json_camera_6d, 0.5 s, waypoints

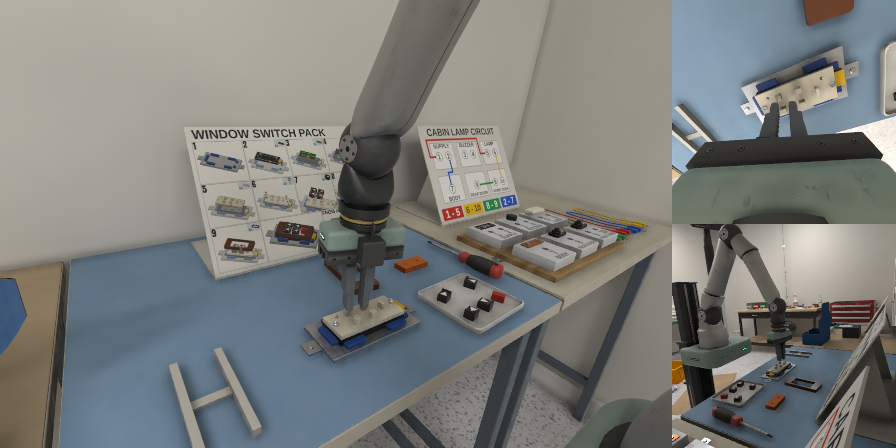R 29 112 509, -6 93 36, 95 -6 31, 13. Camera 346, 6 -93 -36
{"arm": {"position": [0.029, 0.112, 0.509], "rotation": [-0.306, -0.362, 0.880, 0.950, -0.061, 0.305], "gripper": 0.013}}

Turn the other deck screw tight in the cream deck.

{"arm": {"position": [0.054, 0.107, 0.526], "rotation": [-0.975, -0.134, 0.176, 0.212, -0.342, 0.915], "gripper": 0.013}}
